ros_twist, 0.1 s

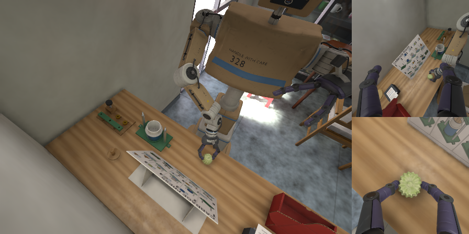R 413 3 35, 45 25 -86, 48 -88 0, 44, tips 0 -31 146, 0 29 147. L 407 130 559, 54 -61 -58, -83 -49 -26, 126, tips 0 75 146, 0 -74 147. Base. Camera 852 -72 902, -56 -19 -81, -43 90 9

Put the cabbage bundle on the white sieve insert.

right_twist: {linear: {x: 0.000, y: 0.000, z: 0.000}, angular: {x: 0.00, y: 0.00, z: 0.00}}
right_gripper: {position: 0.028}
right_thumb: {thumb_x: 0.000, thumb_y: 0.000, thumb_z: 0.000}
right_index: {index_x: 0.000, index_y: 0.000, index_z: 0.000}
left_twist: {linear: {x: 0.000, y: 0.000, z: 0.000}, angular: {x: 0.00, y: 0.00, z: 0.00}}
left_gripper: {position: 0.126}
left_thumb: {thumb_x: 0.000, thumb_y: 0.000, thumb_z: 0.000}
left_index: {index_x: 0.000, index_y: 0.000, index_z: 0.000}
cmd_vel: {linear: {x: 0.000, y: 0.000}, angular: {z: 0.00}}
